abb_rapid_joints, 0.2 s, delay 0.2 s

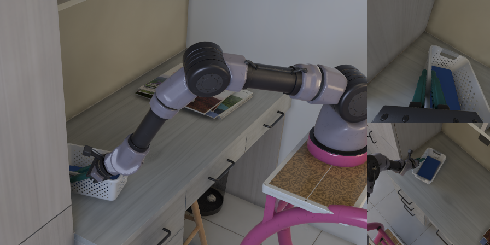R joints -48 71 -17 86 -145 31 -32, 913 294 79, 81 9 -58, 30 -92 27, 10. Camera -133 1379 1199, 44 -73 -52, -84 -54 5
MoveAbsJ [-48.1,70.9,-16.9,86.4,-145.0,30.8,-31.6], vmax, fine, tool0;
g_MoveTo 10.3;

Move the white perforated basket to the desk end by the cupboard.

MoveAbsJ [-48.3,72.2,-17.1,85.4,-144.3,30.8,-32.1], vmax, fine, tool0;
g_MoveTo 0.0;
